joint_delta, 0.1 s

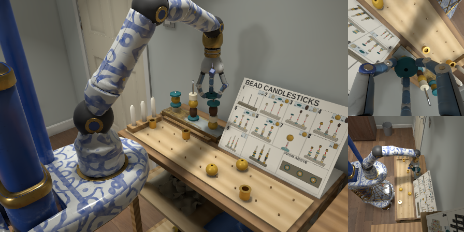R joints 28 29 34 91 -18 66 -91, 542 -27 229, 0 -1 -100, -20 98 -1, 47, tips 0 -31 147, 27 16 146, -28 17 147. Torso joints 501. Base. Camera -252 -702 688, 58 66 -47, 74 -67 -4

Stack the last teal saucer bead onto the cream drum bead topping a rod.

R429526502432495543560485t500509497i489493496m511493496
